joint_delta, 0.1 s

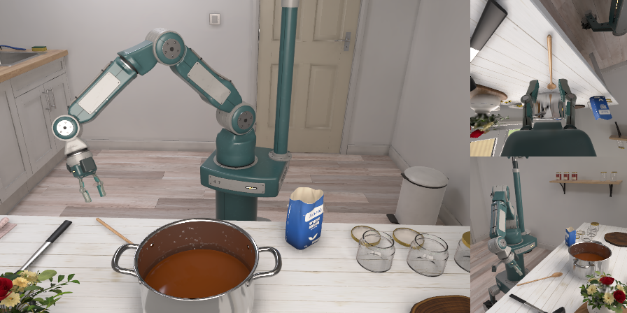R joints 39 39 90 30 62 -121, 491 -270 94, 19 42 -89, -91 41 0, 32. Base. Camera 1252 370 647, -87 -26 -42, -30 96 1

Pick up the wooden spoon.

R497506514503477490500 B500500500
